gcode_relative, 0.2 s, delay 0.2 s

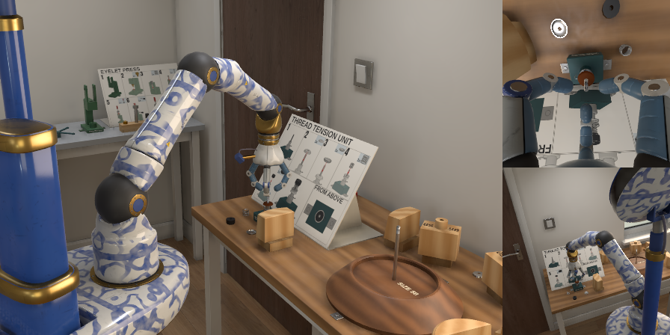R 600 0 96, 0 0 -100, 86 50 0, 38, tips 0 -28 133, 23 14 133, -23 13 133. Base. Camera -723 -926 719, 76 57 -32, 60 -80 0

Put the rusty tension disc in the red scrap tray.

G91 G1 X-0.1 Y-0.2 Z-12.4 A0.0 B0.0 C0.0 S38.9
